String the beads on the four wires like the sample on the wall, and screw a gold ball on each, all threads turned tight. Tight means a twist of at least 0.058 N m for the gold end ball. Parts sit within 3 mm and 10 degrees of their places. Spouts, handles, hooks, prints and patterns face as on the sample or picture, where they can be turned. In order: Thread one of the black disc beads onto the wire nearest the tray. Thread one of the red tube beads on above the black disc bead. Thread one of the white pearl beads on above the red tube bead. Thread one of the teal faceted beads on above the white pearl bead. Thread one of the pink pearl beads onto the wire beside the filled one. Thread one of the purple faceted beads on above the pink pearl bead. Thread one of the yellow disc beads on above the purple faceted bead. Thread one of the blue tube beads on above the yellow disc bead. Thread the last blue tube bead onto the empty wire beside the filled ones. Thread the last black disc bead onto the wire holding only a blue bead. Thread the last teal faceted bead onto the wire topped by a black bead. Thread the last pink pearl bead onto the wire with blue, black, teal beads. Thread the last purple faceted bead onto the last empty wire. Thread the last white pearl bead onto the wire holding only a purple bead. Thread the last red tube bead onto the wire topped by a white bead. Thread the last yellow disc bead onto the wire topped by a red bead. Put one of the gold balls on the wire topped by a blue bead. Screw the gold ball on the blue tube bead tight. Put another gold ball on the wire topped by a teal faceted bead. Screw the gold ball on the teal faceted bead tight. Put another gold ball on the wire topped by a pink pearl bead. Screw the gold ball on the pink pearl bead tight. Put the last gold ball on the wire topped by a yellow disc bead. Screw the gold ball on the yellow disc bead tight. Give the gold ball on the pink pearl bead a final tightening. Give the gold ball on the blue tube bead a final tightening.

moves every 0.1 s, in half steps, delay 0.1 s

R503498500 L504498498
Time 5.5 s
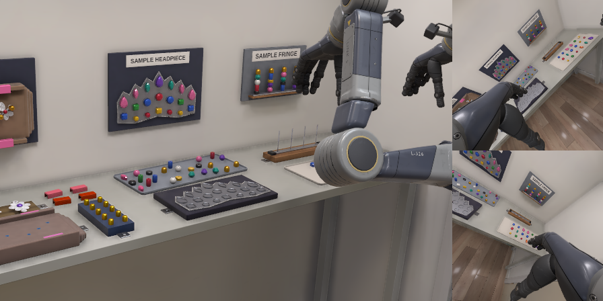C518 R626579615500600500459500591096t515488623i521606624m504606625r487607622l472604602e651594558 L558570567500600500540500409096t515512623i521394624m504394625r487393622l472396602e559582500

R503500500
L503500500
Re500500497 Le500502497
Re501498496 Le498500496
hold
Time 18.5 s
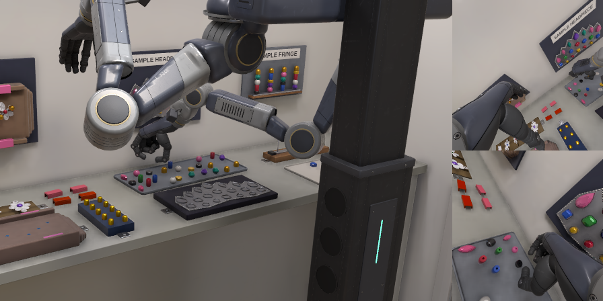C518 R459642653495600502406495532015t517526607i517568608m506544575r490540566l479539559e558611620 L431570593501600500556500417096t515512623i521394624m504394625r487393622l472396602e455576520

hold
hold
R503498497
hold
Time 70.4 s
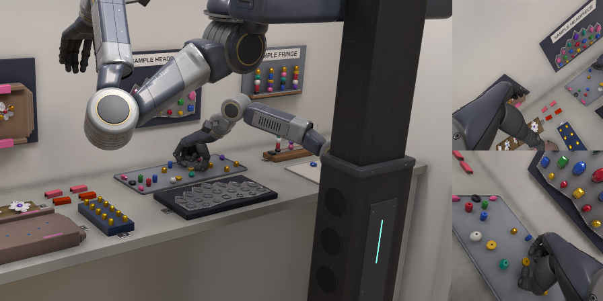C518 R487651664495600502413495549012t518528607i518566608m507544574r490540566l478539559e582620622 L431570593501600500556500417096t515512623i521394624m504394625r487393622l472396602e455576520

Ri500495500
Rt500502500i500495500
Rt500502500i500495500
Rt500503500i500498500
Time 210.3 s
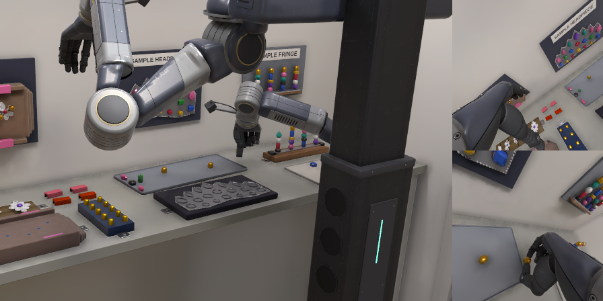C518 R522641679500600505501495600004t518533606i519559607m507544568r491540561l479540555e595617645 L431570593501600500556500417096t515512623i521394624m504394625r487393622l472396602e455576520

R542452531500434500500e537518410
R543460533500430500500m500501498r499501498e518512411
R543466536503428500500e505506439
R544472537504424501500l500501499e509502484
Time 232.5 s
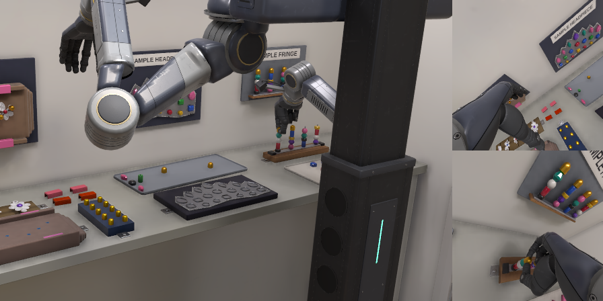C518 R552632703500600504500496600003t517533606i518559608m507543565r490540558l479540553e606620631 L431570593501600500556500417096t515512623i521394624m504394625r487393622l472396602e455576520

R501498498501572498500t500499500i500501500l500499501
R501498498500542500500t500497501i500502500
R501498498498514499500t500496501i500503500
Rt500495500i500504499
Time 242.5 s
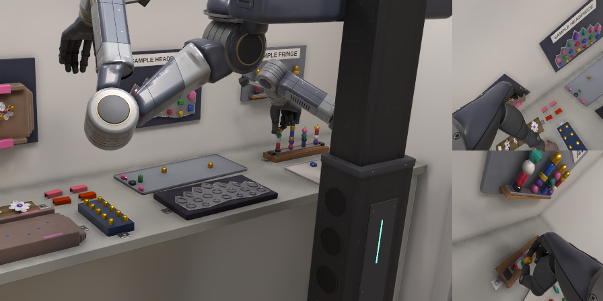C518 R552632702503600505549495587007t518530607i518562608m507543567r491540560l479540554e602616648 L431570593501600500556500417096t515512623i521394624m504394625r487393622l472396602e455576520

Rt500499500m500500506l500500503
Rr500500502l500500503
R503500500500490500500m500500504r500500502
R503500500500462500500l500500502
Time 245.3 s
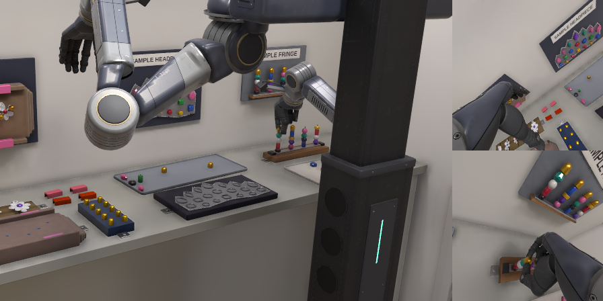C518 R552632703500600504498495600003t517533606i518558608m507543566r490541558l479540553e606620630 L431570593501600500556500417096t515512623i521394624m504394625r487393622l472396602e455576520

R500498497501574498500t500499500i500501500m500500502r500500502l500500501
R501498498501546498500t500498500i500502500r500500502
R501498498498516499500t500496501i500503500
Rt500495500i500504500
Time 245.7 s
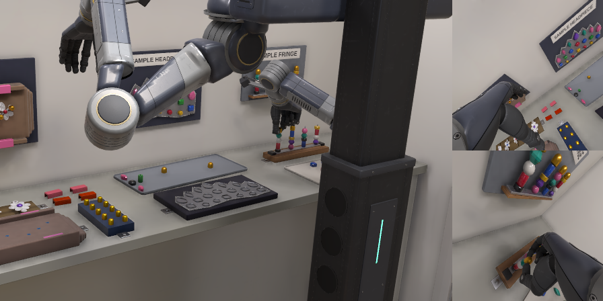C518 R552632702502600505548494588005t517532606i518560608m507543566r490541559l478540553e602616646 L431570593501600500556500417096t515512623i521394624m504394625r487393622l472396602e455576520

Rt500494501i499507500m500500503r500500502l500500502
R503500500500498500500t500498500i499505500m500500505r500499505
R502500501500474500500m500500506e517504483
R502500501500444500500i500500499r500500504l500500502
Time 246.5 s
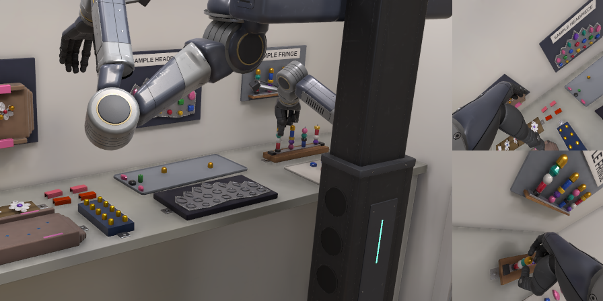C518 R552632702501600504498496600013t517527607i517567607m506543574r490540565l478540557e607620631 L431570593501600500556500417096t515512623i521394624m504394625r487393622l472396602e455576520

R500496503502410501500t500502499i500498500l501499503e512500492
R502500501502404501500t500505500i500495501e538492532
R502502501500398500500
R502500501500392500500i501495500
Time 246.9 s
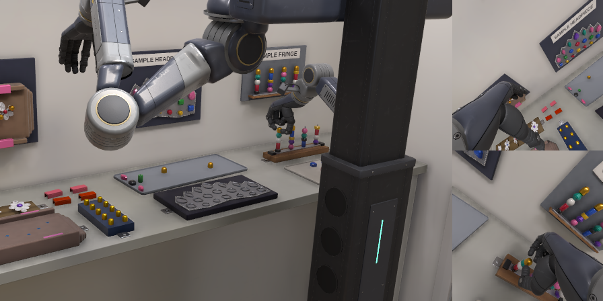C518 R551632703497600504434495575010t517529606i517565608m506543574r490540566l479539559e609620627 L431570593501600500556500417096t515512623i521394624m504394625r487393622l472396602e455576520

R503500500500390500500t500497500i501494500
R503500500499400502500i501494499
R500498500499416502500i501494500
R500498500500466500500t500501499i500498498
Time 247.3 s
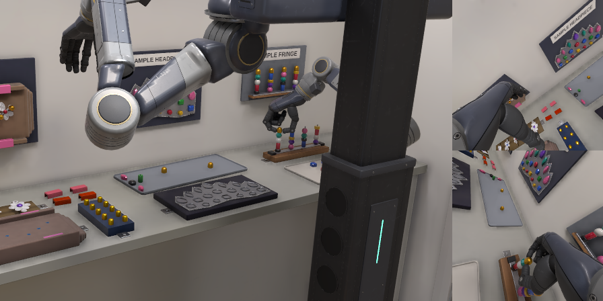C518 R551632703495600501400495505007t518529607i518559609m506543574r490540566l479539560e624610649 L431570593501600500556500417096t515512623i521394624m504394625r487393622l472396602e455576520

R504498498498526499500t500505498i500497497m500500498r500500498l500500498
R505498497498566499500t501507497i501495496m500500497r500500497
R505498497500588500500l501500497
R504498498500596500500t501505498i501493497m500500497r500500497l501501497
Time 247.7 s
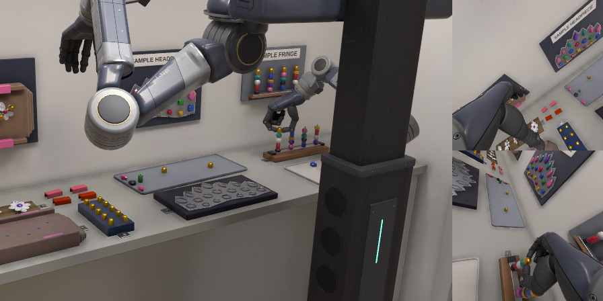C518 R551632703495600501401495513004t517531606i518558608m506543572r490540565l479539558e623611647 L431570593501600500556500417096t515512623i521394624m504394625r487393622l472396602e455576520

R503498497500600500500m500500497r500500497
R501500496500600500500m500500497r500500497l500500498
R501500496500600500500t500504498m500500497r500500497l500500498
R501500496500594497500
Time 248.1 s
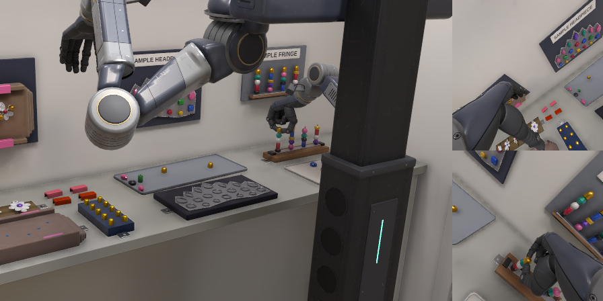C518 R552632703496600504437495577003t518533606i518558608m506543569r490540561l479540555e607620626 L431570593501600500556500417096t515512623i521394624m504394625r487393622l472396602e455576520

R501502496500588497500m500500497r500501497l500501498
R503502497501584498500
R503500497501574498500m501500497l500501498
R501500498501556498500m500501498r499501498l500501498e504484579
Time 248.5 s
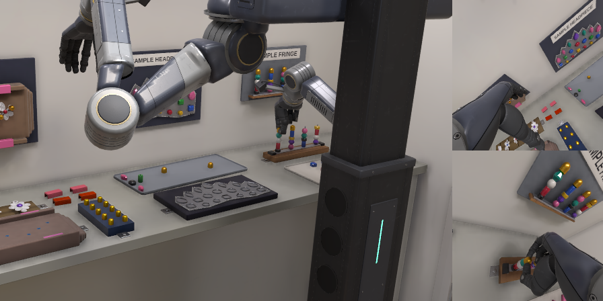C518 R552632703500600505500495600003t517533606i518559608m506543565r491540558l479541553e606620630 L431570593501600500556500417096t515512623i521394624m504394625r487393622l472396602e455576520

R500500500500528500500
hold
Rm500501499r500502499
hold
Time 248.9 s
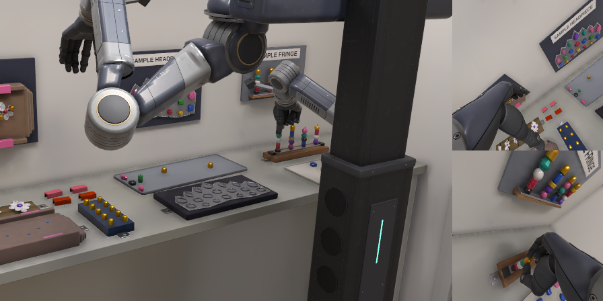C518 R552632703501600505525495597003t517533606i518559608m506544563r490541556l478542551e606618639 L431570593501600500556500417096t515512623i521394624m504394625r487393622l472396602e455576520

R501500498500508500500
R501500498500534500500
R501500498498548499500t501503498
R501500498500532497500
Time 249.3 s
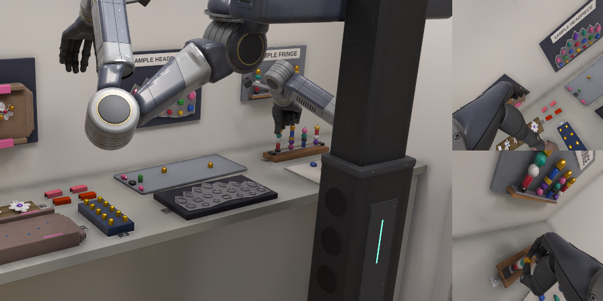C518 R552632702502600505541495591004t517533606i518559608m506545563r490543556l478542551e604617643 L431570593501600500556500417096t515512623i521394624m504394625r487393622l472396602e455576520

hold
Rt502503498
hold
Rt501501499i501495497
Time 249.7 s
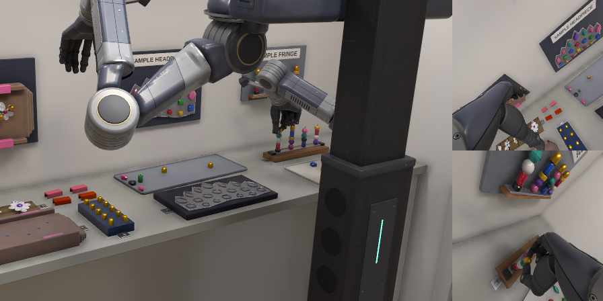C518 R552632702503600505549494587004t517533606i518559608m506545563r490543556l478542551e602616647 L431570593501600500556500417096t515512623i521394624m504394625r487393622l472396602e455576520

Rt501500499i501496498m500500501r500500501l500500501
Rm500499503r500499502l500499502
Ri501495498r500499503
Ri501494497
Rt501502499r499500500l501500500
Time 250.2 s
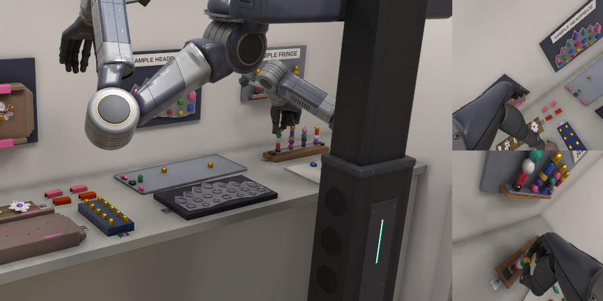C518 R552632702503600505549494587004t517532606i518559608m506544565r490542558l478541553e602616647 L431570593501600500556500417096t515512623i521394624m504394625r487393622l472396602e455576520

Ri501496498r500500499
R500496500t500501500i500499500l500500499
R500496500502494501500t500499500i500501500l499500500
R502500501499466502500t500497501i500502500
R503502500499438502500t500496500i500503499
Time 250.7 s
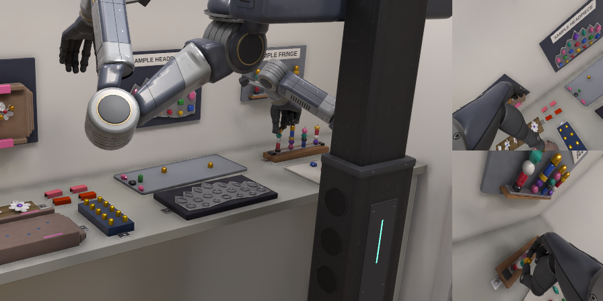C518 R552632702503600505547494588004t517532607i518560609m506544566r490542558l478541552e602616647 L431570593501600500556500417096t515512623i521394624m504394625r487393622l472396602e455576520

R503502500500422500500t500495500i499505500r500500501l501500501e524520410
R502500501502414501500i499506500m500499504r500500503l501499503
R502498501502410501500t500499500i499504500m500500506r500499504l501499504
R500496503502410501500m500500506
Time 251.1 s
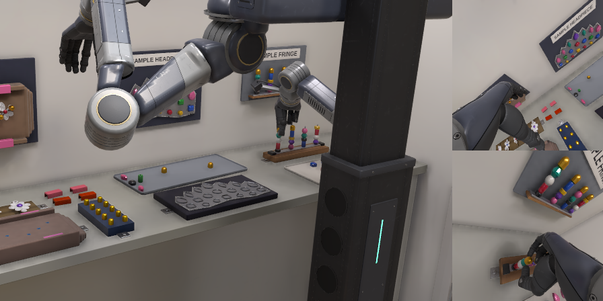C518 R552632703500600504493496600012t517527606i518565608m506544566r490542559l478540554e606620629 L431570593501600500556500417096t515512623i521394624m504394625r487393622l472396602e455576520

R500498503502410501500t501505500i501494500m500500505r500499506l501499505
R503500503502402501500i501494500
R503500503500394500500t500505500m500500502
R503500500500390500500t499500500i501494499
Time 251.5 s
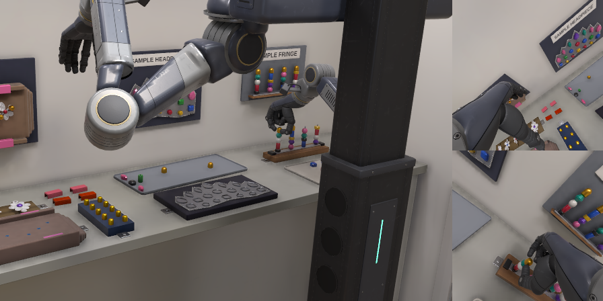C518 R551632703496600504430495571008t518530607i518562609m506543573r490540565l479539559e609620628 L431570593501600500556500417096t515512623i521394624m504394625r487393622l472396602e455576520

R503500500500392500500t499497500i500494500
R500498500500406500500
R500498500499428502500t500501499i500498498l500500499
R503498497499482502500t501505498i501497496m500500498r500500498l500500498
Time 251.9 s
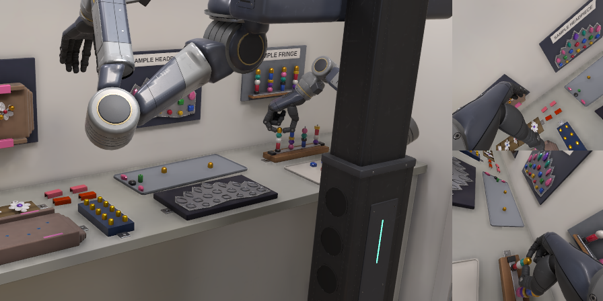C518 R550632703495600501400495500007t517529607i518558609m506543574r490540566l479539560e623610650 L431570593501600500556500417096t515512623i521394624m504394625r487393622l472396602e455576520

R505500497498536499500t501507497i501495495m500500497r500500497l501500497
R507500495498570499500t501504498i501496497m500500497
R504498495500586500500i501495498m500500497r500500497l501501497
R503498497500592500500t501502499i501494497m500500497r500500497
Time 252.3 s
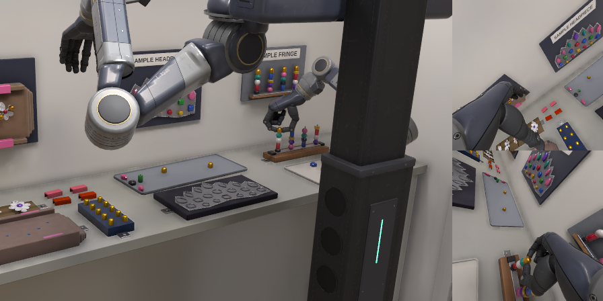C518 R551632703495600501401495516003t517533605i518559607m506543571r490540564l479539557e621613645 L431570593501600500556500417096t515512623i521394624m504394625r487393622l472396602e455576520

R501498496498594499500m500500497l500500497
R501498496500594497500m500500497r500500497l500500498
R501500496501592498500
R501500496501580498500m500500497r500501497l500501498
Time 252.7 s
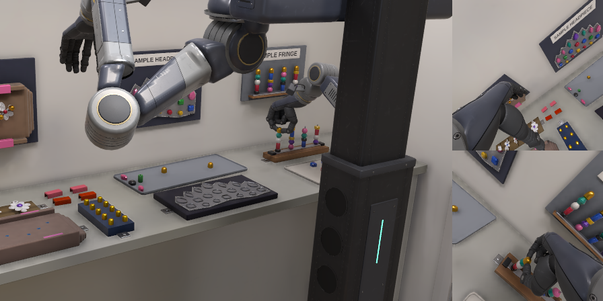C518 R552632703497600504435495576003t516533606i518558608m506544568r490540560l479539554e607620626 L431570593501600500556500417096t515512623i521394624m504394625r487393622l472396602e455576520

R501498496500564500500
R500498497500538500500m500500497r500501498l500501498
hold
Rt503503498m500501498r499501498l500501499
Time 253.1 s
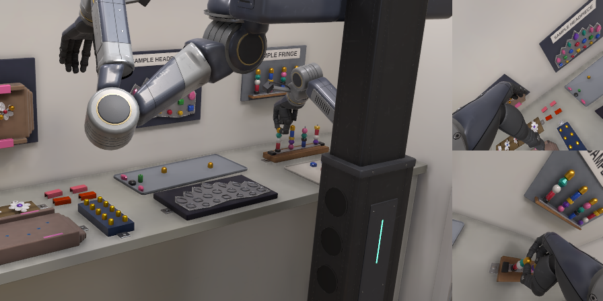C518 R552632703498600505477495597003t516533606i518558608m506544565r491541558l479540552e603621623 L431570593501600500556500417096t515512623i521394624m504394625r487393622l472396602e455576520

hold
R498500499501504498500
R500500497498526499500e517496533
R500500497498550499500
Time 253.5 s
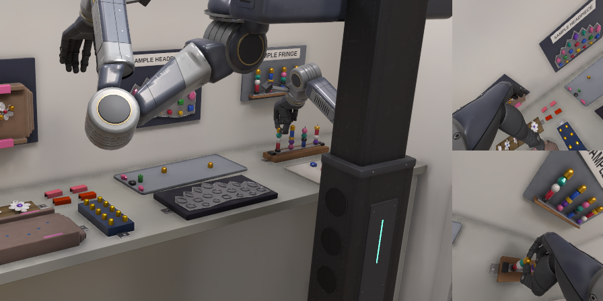C518 R552632703499600506479494598004t516533606i518558608m506545563r490542556l478541551e603621623 L431570593501600500556500417096t515512623i521394624m504394625r487393622l472396602e455576520

R500500497501540498500
hold
R498500499500504500500
hold
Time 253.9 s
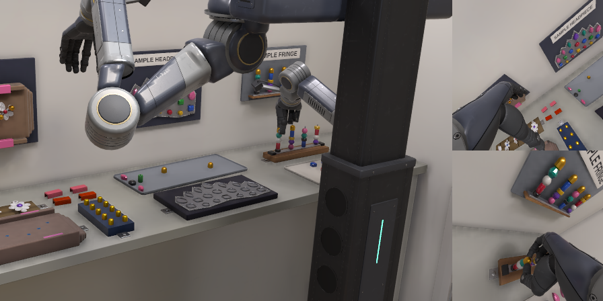C518 R552632703500600506503494600003t516533606i518559608m506545563r490542556l478541551e606620630 L431570593501600500556500417096t515512623i521394624m504394625r487393622l472396602e455576520

hold
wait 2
R498498499t502502499i501496498r500501500
R498496499498494499500t501500500i500499500r500501500
R498498499498470499500t500499500i500501500r500499500
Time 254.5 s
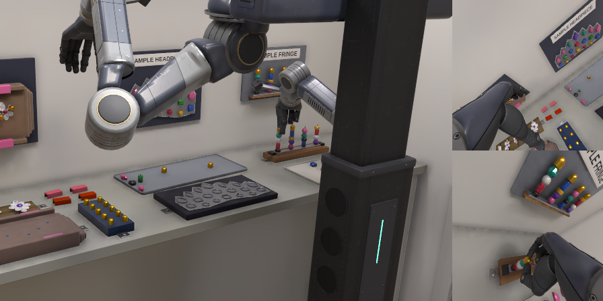C518 R552632703500600505504495600003t516533606i518559608m506545563r490542556l478541551e606620631 L431570593501600500556500417096t515512623i521394624m504394625r487393622l472396602e455576520

R500502500500442500500t500497501i500502500r500499500
R500500500502422501500t500496499i500503499
R499498502503412500500t501497500m500499503r500500502l500499502e511500493
R499498502503406500500t502504499i501496499m500499511r500499509l501498508
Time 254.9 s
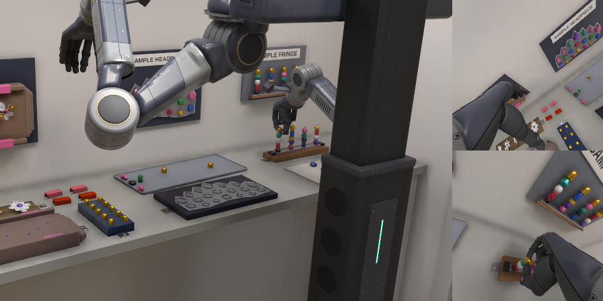C518 R551632703498600504466495594008t516530607i518561608m506545563r490541556l478541551e603621623 L431570593501600500556500417096t515512623i521394624m504394625r487393622l472396602e455576520

R502502501500400500500t502508498i501493498m500499508r500499507l501498506
R503502500500396500500t501505500i500496500m500500508r500499507l501499506
R502502501500392500500t500499500i500501501
R502500501500398500500t499501499i500499499m500500502r500500501l500500501
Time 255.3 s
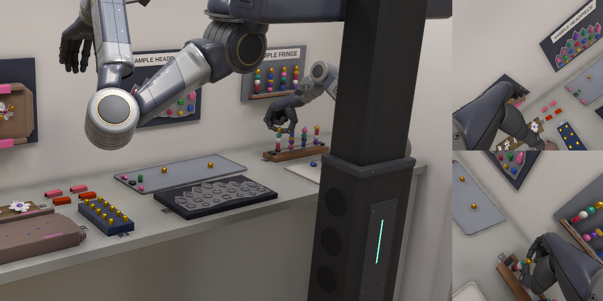C518 R551632703496600503411495545004t519532606i519559607m506543572r490540564l479539558e617617636 L431570593501600500556500417096t515512623i521394624m504394625r487393622l472396602e455576520

R502498501499414502500t499504498i501495498m500500497r500500498l500500498e534446597
R500498500499454502500t499506497i501494496r500500497
R501498498500508500500i501494497r500500497l501500497
R503498497500548500500t499506498i501493497m500500497r500500497l501501497
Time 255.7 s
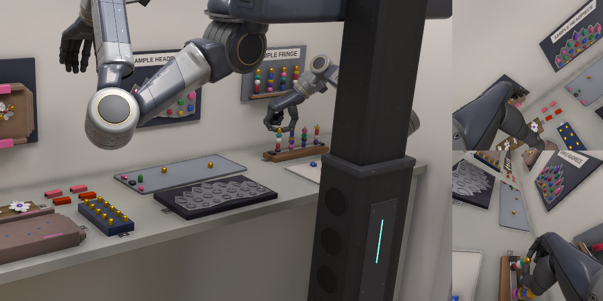C518 R550632703494600500401494487004t519532606i519559607m506543571r490540564l479539558e625607654 L431570593501600500556499417096t515512623i521394624m504394625r487393622l472396602e455576520

R503498497500568500500m500500497r500500497
R503500497498572499500m500500497r500500497l500501498
R503500500498564499500t501505498i501494497m500500497r500500497l500500498
R503500500500542500500t502504498m500500497l500500498
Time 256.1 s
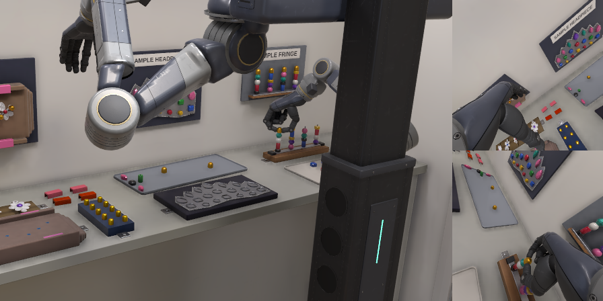C518 R551632703495600502405495532003t516533606i518559608m507543568r490540560l479540555e620614641 L431570593501600500556500417096t515512623i521394624m504394625r487393622l472396602e455576520

R503500500502518501500t503502499i501497499m500500497r500501498l500501498
Rt504503498i501496498m500501498
hold
Rt503504498i500495497m500501499r500501499l500501499
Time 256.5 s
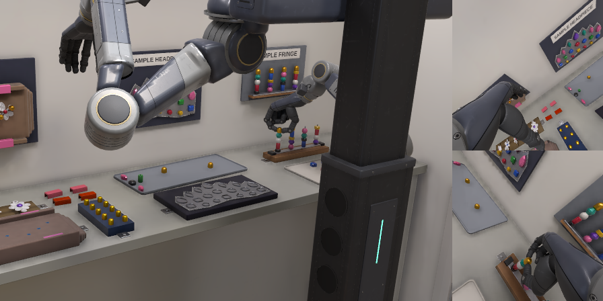C518 R551632703495600503413494550003t515533607i519558608m507543565r490541558l478541552e616617634 L431570593501600500556500417096t515512623i521394624m504394625r487393622l472396602e455576520

R501500498498516499500t503505498i500494497m500501499e496502492
R501500498498544499500t504505497
R503498500500548500500r499501499
R501498498502524501500i501494497
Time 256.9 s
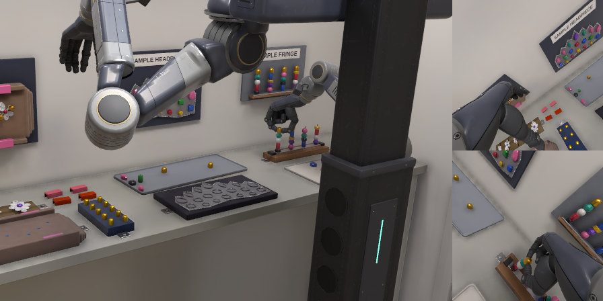C518 R551632703496600503422495562003t515533606i518558607m507545563r490542557l478542552e613618631 L431570593501600500556500417096t515512623i521394624m504394625r487393622l472396602e455576520

hold
hold
R500500497500500500500
hold
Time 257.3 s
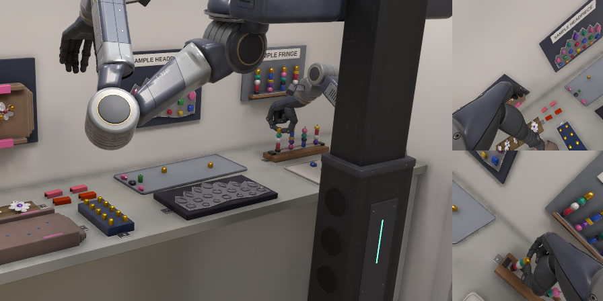C518 R551632703496600504429494570003t515533606i518558608m507545563r490542556l478542551e610619628 L431570593501600500556500417096t515512623i521394624m504394625r487393622l472396602e455576520

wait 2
Rt505509496i502491495
Rt505513494i503487493r500501500
Rt505513493
R500500497500502500500
R500500497500518500500
R501500496500536500500r500500499
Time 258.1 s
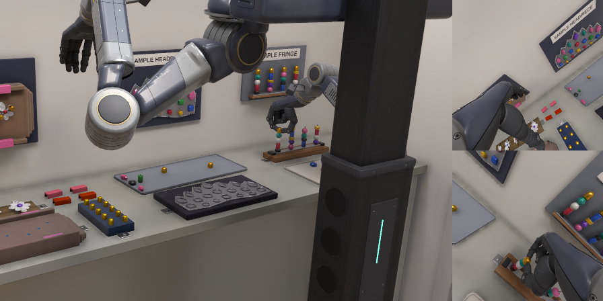C518 R552632703496600504430494571003t515533606i518558608m507545563r490543557l478542551e610619628 L431570593501600500556500417096t515512623i521394624m504394625r487393622l472396602e455576520

R501500496500550500500
R500500497500560500500
R500502494500564500500
R500502494500564500500t508513492m500500499
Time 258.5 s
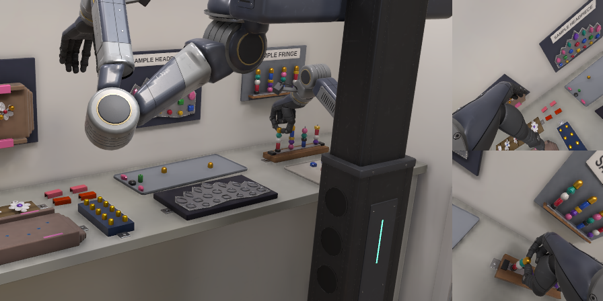C518 R552632703498600505459495591003t513534606i519558608m507545563r490543556l478542551e604621623 L431570593501600500556500417096t515512623i521394624m504394625r487393622l472396602e455576520

R498502496498564499500
R498502496500564500500
R498502496500566500500
R497502497500564500500t509513493
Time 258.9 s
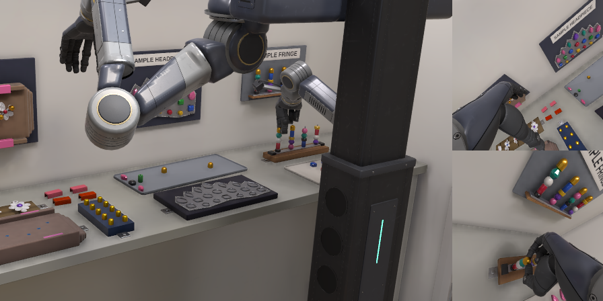C518 R552632703501600505506495600002t513534606i519558608m507545562r490543556l478542551e606619632 L431570593501600500556500417096t515512623i521394624m504394625r487393622l472396602e455576520

R498502499500556500500e483484570
R498500499500544500500t508510495i502491495
R497500500500526500500t503504498i501497498
Rt500499500i500501500
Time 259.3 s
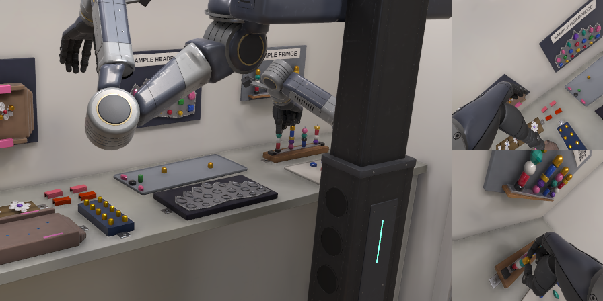C518 R552632702502600505545495589002t513534606i519558608m507545562r490543556l478542551e603616646 L431570593501600500556500417096t515512623i521394624m504394625r487393622l472396602e455576520

Rt500497500i499502500
Rt501496501i499503500
Rt501495501i499504500
Rt503494500i499507500m500499505r500500503l501498502
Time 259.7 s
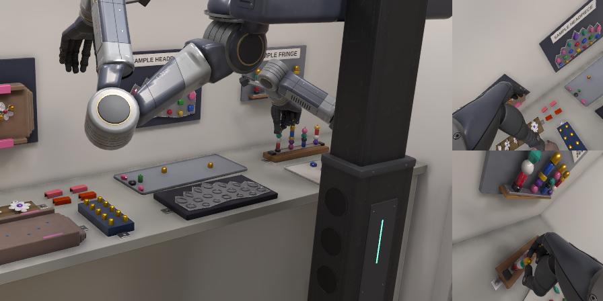C518 R552632702502600505549495587006t512531607i519560608m507545562r490543556l478542551e602616648 L431570593501600500556500417096t515512623i521394624m504394625r487393622l472396602e455576520

R504500498t503497499i499505500m500498507r500499504l500499503
Rt503499499m500499509r500498507l501498506
Rt503501500r500499504
Rt502501500m500500505r500501504l500500503
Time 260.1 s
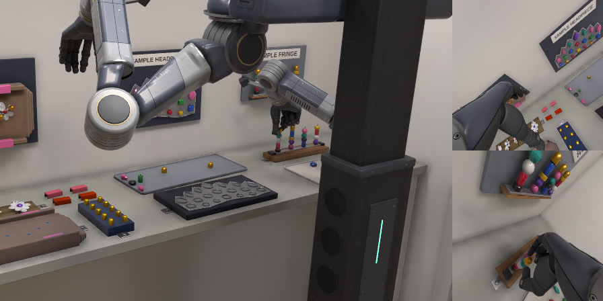C518 R552632702503600505549495587013t515527606i517566608m507543569r490541560l478540554e602616648 L431570593501600500556500417096t515512623i521394624m504394625r487393622l472396602e455576520

Rr500500502l500500502
Rr500500502l500500502
hold
Rr500499501
R501498498t500499500r500499501
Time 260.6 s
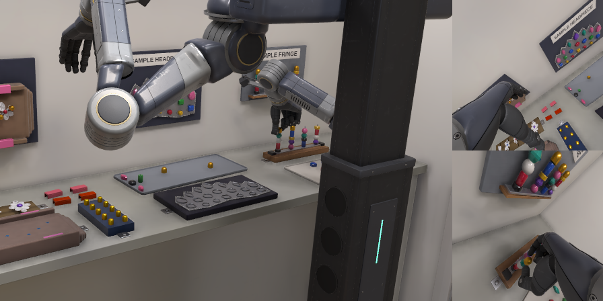C518 R552632702503600505549495587012t517528606i517567608m507543574r490541565l478539559e602616648 L431570593501600500556500417096t515512623i521394624m504394625r487393622l472396602e455576520

R494490495500496500500
R483482489500488500500
R458482475500472500500r500500501
R434488463500458500500
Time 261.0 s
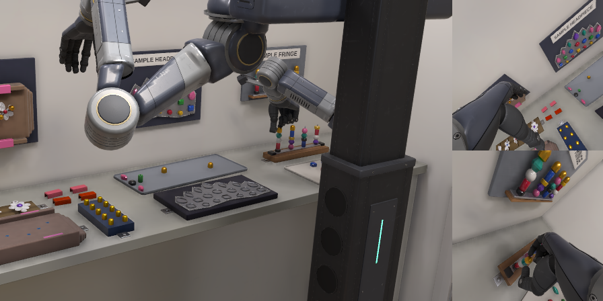C518 R549629701503600505543495590014t517527606i517569609m507543574r490540565l478539559e602616649 L431570593501600500556500417096t515512623i521394624m504394625r487393622l472396602e455576520

R420494456500450500500e488494514
R415498455502448501500e487492518
R415504455502448501500e486492517
R417506453499448502500e483492517
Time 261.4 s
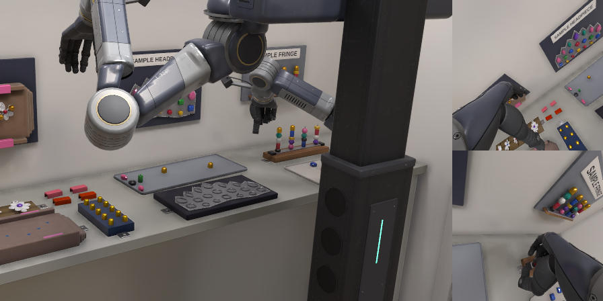C518 R530629691501600506506494600013t517527606i517567608m507543574r490540566l478539559e599614652 L431570593501600500556500417096t515512623i521394624m504394625r487393622l472396602e455576520

R418506454499448502500e480492520
R418508454499448502500e478490520
R417510456499448502500e476486522
R415512455499448502500e473484522
